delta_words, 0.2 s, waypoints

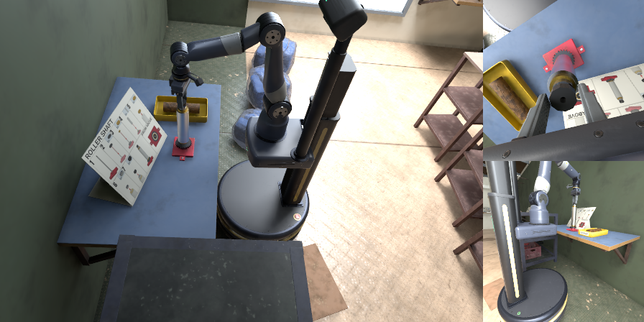R -145 926 1066, 1 100 0, -20 0 -98, 42. Base. Camera 1938, 9 77 64, 99 -11 0

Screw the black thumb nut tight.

R right 0 tipaway 0 close 40 B500500500
